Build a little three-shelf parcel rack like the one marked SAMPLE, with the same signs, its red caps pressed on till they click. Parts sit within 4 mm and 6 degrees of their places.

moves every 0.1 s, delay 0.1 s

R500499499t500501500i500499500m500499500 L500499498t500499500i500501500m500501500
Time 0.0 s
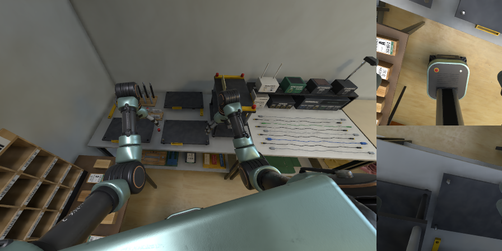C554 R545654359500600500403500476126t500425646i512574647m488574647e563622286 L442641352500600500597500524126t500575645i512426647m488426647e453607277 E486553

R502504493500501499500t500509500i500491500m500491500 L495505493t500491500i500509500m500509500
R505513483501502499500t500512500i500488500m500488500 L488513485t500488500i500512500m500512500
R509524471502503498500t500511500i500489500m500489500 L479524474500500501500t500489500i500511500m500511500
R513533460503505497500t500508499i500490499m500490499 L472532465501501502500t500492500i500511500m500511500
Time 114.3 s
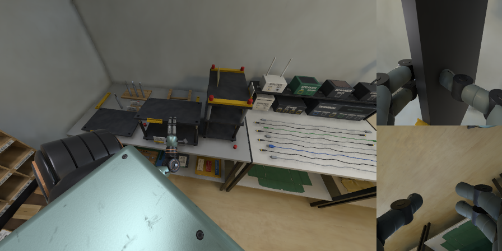C551 R588682216517598498439512578036t500473645i512526647m488526647e535616150 L480634370501463593497593537005t500508640i512486646m488486646e432626259 E540550

L499506498491499500500
L499506498489499500500
L500507498488500499500
L500508498488500499500
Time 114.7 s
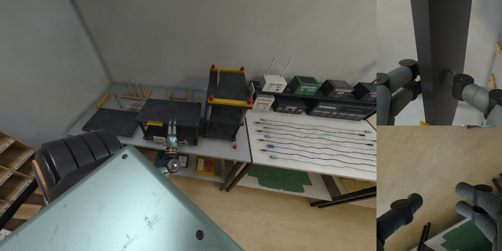C551 R588682216517598498439512578036t500473645i512526647m488526647e535616151 L480638370500479598498598521005t500510641i512488645m488488644e431625256 E540550

L500508499490500499500t500478490m500529480
L500505499494500500500t500476488i500528480
Lt500474486
L500501500500500500500
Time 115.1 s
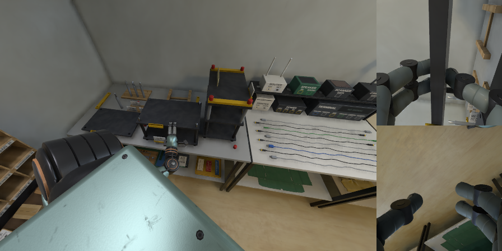C550 R588682216517598498439512578036t500473645i512526647m488526647e535616151 L480641369499489599498599511005t500512643i512490643m488490643e430624255 E540550

hold
L500502501500500500500t500480490i500521487m500521487
Lt500493497i500508496m500508496
Lt500501500i500499500m500499500
Lt500503500i500499500m500499500
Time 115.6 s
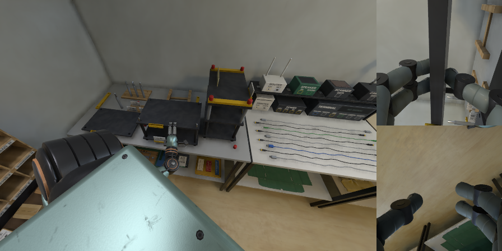C550 R588682216517599498439512578036t500473645i512526647m488526647e535616151 L480641370499489599498599511008t500513643i512488643m488488643e430625255 E540550

Lt500504500i500498500m500498500
Lt500504500i500497500m500497500
L500500500t500512502i500488502m500488502
Lt500512502i500485503m500484503
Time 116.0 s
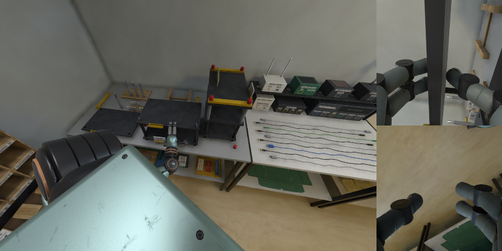C550 R588682216517599498439512578036t500473645i512526647m488526647e535616151 L480641369499489599498599511019t500519644i512483644m488483644e430625254 E540550

Li500489502m500489502
Li500495501m500495501
Lt500502500
hold
L499499498t500501500
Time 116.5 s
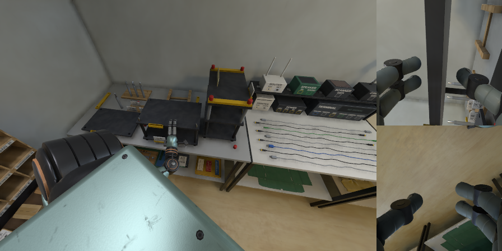C550 R588682216517599498439512578036t500473645i512526647m488526647e535616151 L480641369499489599498599511039t500528645i512472646m488472646e430625254 E540550

L499499488
L500500475
L500500463
L499496459499500500500t500499500i500502500m500502500
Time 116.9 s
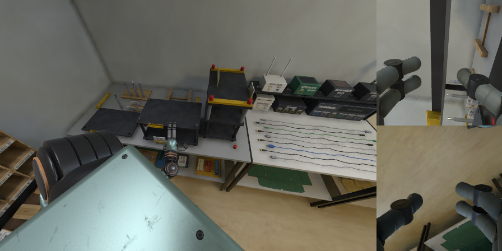C551 R588682216517598498439512578036t500473645i512526647m488526647e535616151 L480641360499489599498599511039t500529645i512472646m488472646e432622245 E540550

L492481470496499502500t500494499i500504500m500504500
L484466488493497503500t500499500i500502500m500501500
L485463504493497504500t500492498i500506499m500506499
L490468513494498504500t500502501i500499501m500499501
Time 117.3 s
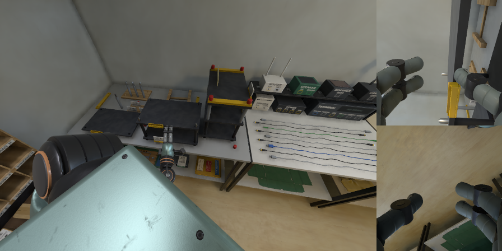C550 R588682216517599498439512578036t500473645i512526647m488526647e535616151 L475631354497497600495600502033t500525645i512475646m488475646e427616236 E540550

L493472516494498503500t500502501
L494473517494497503500i500497501
L496478520493497504500i500499500m500499500
L497484524491497506500
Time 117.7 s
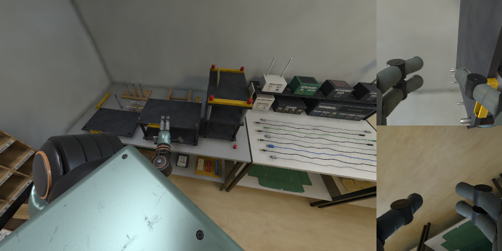C550 R588682216517599498439512578036t500473645i512526647m488526647e535616151 L473620361493506600490599493035t500527646i512474647m488474647e419617248 E540550

L498488526490496506500
L498489526490496506500
L497494525490497507500
L497499522490497506500
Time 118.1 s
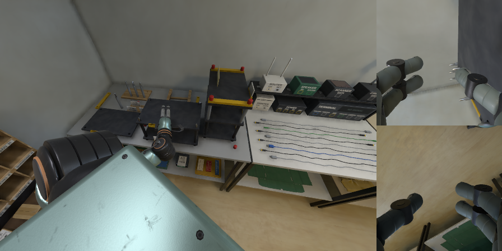C551 R588682216517599498439512578036t500473645i512526647m488526647e535616151 L472616371488519597481596478035t500527646i512474647m488474647e413617272 E540550

L497501513494497504500
hold
L500499499500500500500
hold
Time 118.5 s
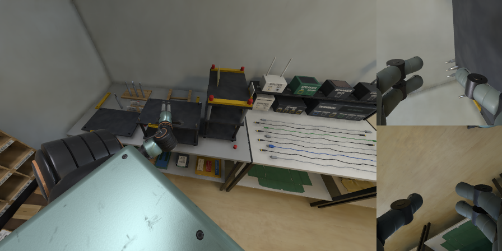C551 R588682216517598498439512578036t500473645i512526647m488526647e535616151 L471617375485524596478594473035t500527646i512474647m488474647e413617279 E540550

hold
hold
hold
L500500500
